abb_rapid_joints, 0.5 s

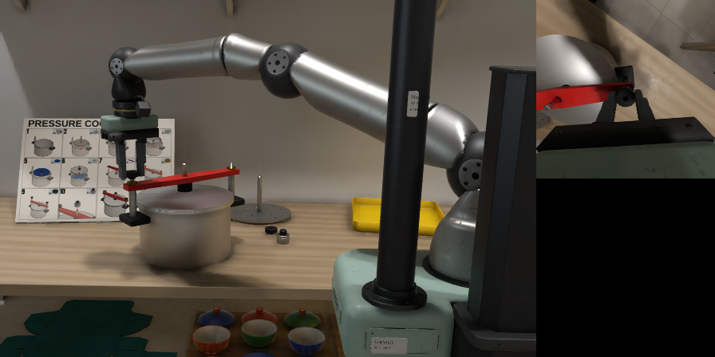R joints -54 65 22 34 -20 84 -151, 396 625 214, 0 0 -100, -60 80 0, 30. Torso joints 581. Base. Camera -830 323 498, 97 1 -23, 1 -100 2
MoveAbsJ [-54.3,64.6,21.5,33.8,-19.6,83.5,-151.0], vmax, fine, tool0;
g_MoveTo 30.0;
Set_torso [580.7];
Set_base [0.0,0.0,0.0];

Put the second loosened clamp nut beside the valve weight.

MoveAbsJ [-51.9,55.6,18.4,44.1,-15.4,82.0,-124.7], vmax, fine, tool0;
g_MoveTo 21.8;
Set_base [-0.1,0.0,0.0];
